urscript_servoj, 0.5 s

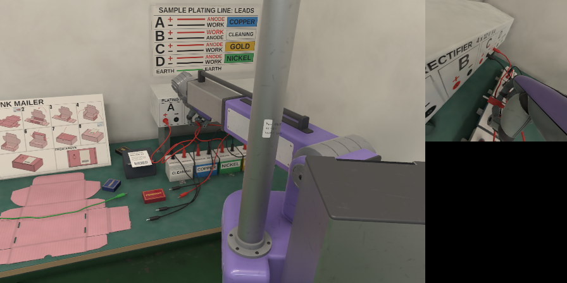R joints -32 87 204 -29 -83 109, 709 314 193, 14 23 -96, 35 -92 -17, 0, tips 18 37 103, 19 59 104, 7 33 70, -8 29 63, -17 31 56. Torso joints 689. Base. Camera -589 265 819, 88 -1 -47, 2 -100 5
servoj([-0.5616, 1.5193, 0.204, -0.5069, -1.4519, 1.9038])
rq_move(255)
set_thumb([0.018, 0.037, 0.103])
set_index([0.019, 0.059, 0.104])
set_middle([0.007, 0.033, 0.070])
set_ring([-0.008, 0.029, 0.063])
set_little([-0.017, 0.031, 0.056])
set_torso([0.689])
set_base([0.000, 0.000, 0.0000])

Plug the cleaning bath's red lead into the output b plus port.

servoj([-0.5601, 1.5027, 0.216, -0.5219, -1.3895, 1.9380])
set_thumb([0.019, 0.043, 0.099])
set_index([0.021, 0.049, 0.098])
set_middle([0.007, 0.033, 0.069])
set_ring([-0.009, 0.029, 0.063])
set_little([-0.016, 0.031, 0.056])
set_base([0.000, 0.000, -0.0001])
